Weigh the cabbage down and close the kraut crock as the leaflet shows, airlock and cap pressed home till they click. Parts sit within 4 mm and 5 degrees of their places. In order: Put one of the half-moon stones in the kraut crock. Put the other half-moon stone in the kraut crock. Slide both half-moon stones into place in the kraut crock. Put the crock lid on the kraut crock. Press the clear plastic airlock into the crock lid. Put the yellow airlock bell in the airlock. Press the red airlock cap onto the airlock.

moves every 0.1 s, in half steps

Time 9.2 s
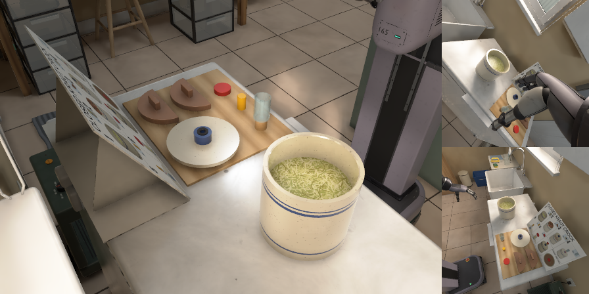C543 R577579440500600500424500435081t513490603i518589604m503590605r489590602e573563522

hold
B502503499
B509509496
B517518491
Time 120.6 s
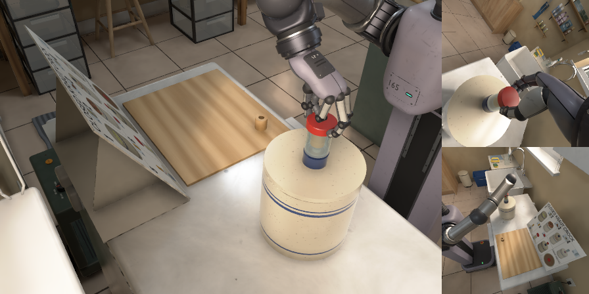C543 R538605380500600500563500423039t513513605i519565605m504564606r492537547e542580464

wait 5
Rt502529492m500486496
Rt501514498i499493499m500493499
Rt500499500i500501500m500500501
Rt500498500i500502500m500501500
Rt500497500i500503500m500502499
Rt500497500i500503500m500503499
Rt500492500i500508500m500509500r500499502
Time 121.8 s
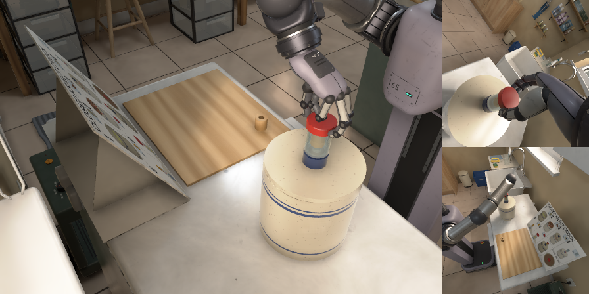C543 R538605380500600500563500423046t513509605i519568605m504567605r492537547e542580464

Rt500494500i500506500r500498505
Rt500497500m501505500r500498505
Rr500498506
hold
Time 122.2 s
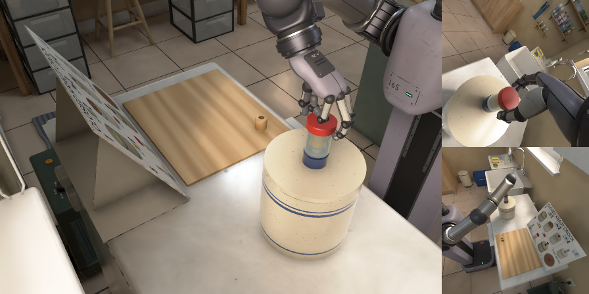C543 R538605380500600500563500423057t513504605i520574605m505574605r492534553e542580464

R502486499r500500503
R502466499
R496444508r500500501
R486432521
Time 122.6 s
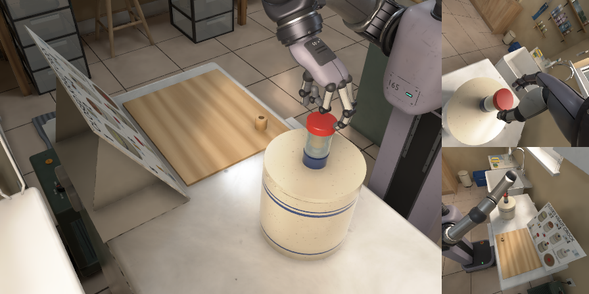C543 R538600380500600500563500423056t513505605i520574605m505574605r492534555e544579462

R469436542
R454454559
R448472566
R451484562
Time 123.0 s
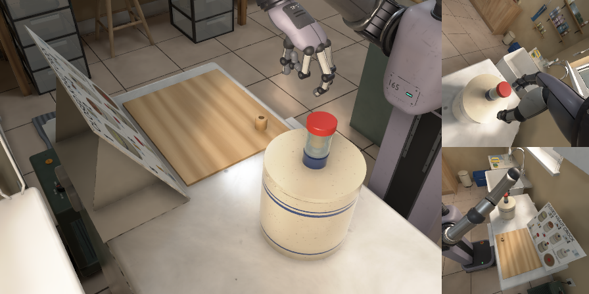C543 R529591390500600500563499423056t513505605i520574605m505574605r492534555e544577465

R460488551
R471490539
R481492525
hold
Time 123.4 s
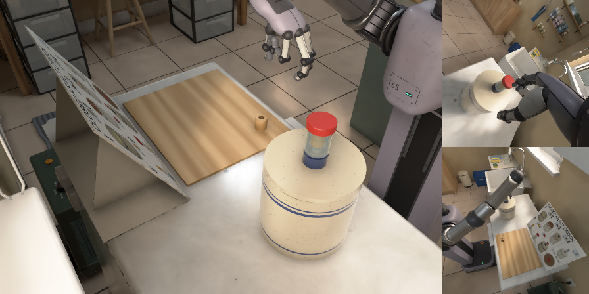C543 R524590397500600500563499423056t513505605i520574605m505574605r492534555e542577470

hold
hold
hold
hold
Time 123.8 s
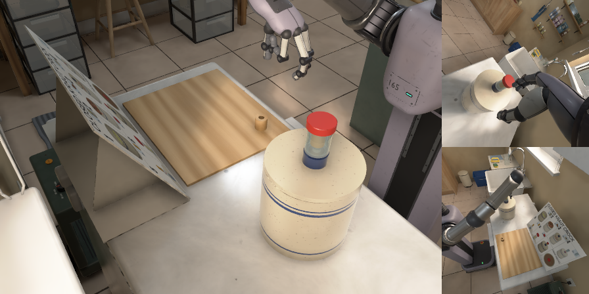C543 R524590397500600500563500423056t513505605i520574605m505574605r492534555e542577470

hold
hold
hold
hold
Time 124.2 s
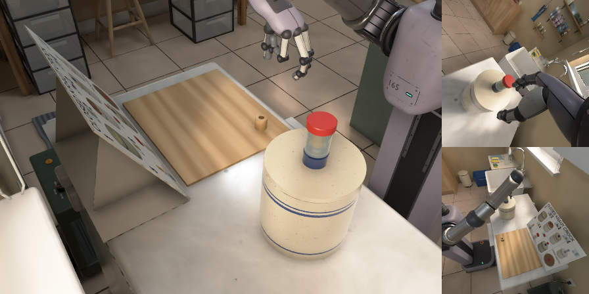C543 R524590397500600500563500423056t513505605i520574605m505574605r492534555e542577470

done
